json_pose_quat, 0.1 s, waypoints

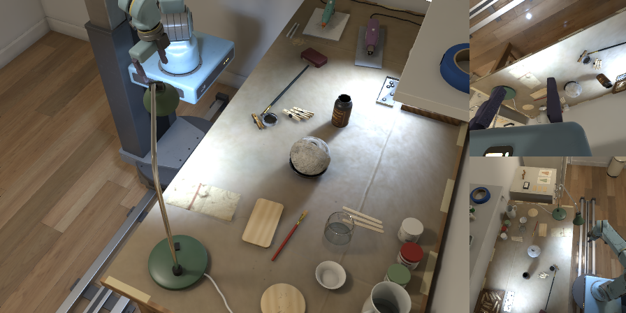R 238 -320 305, 14 11 -98, 15 98 13, 72. Base. Camera 911 -1144 1100, -31 57 -76, 89 46 -2
{"arm": {"position": [0.238, -0.320, 0.305], "rotation": [0.066, 0.080, 0.993, 0.059], "gripper": 0.072}, "base": [0.000, 0.000, 0.000]}

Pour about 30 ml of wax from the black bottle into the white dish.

{"arm": {"position": [0.263, -0.293, 0.299], "rotation": [0.088, 0.132, 0.984, 0.086]}}
